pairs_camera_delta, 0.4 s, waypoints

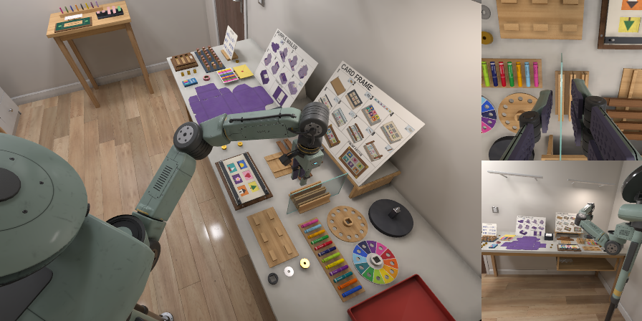R 195 55 825, 4 63 77, -38 -71 60, 21. Base. Camera 920, -4 -63 -77

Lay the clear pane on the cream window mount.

position x=+40 y=+2 z=+27 rotation rx=-0.1 ry=+0.2 rz=+0.1 | base forward=+0 left=+0 turn_left=+0.0
